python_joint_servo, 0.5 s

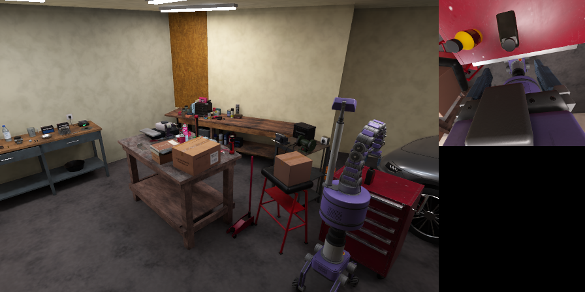R joints -2 5 5 26 -10 20 5, 458 -8 309, 1 1 -100, 0 -100 -1, 94. Torso joints 192. Base. Camera -1943 -603 1391, 62 67 -40, 73 -68 0
arm.servo_j([-0.034, 0.085, 0.082, 0.460, -0.171, 0.346, 0.081])
arm.gripper.move(0.094)
torso.move(0.192)
base.move(0.000, 0.000, 0.000)

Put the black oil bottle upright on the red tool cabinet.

arm.servo_j([-0.028, 0.065, 0.079, 0.478, -0.169, 0.346, 0.086])
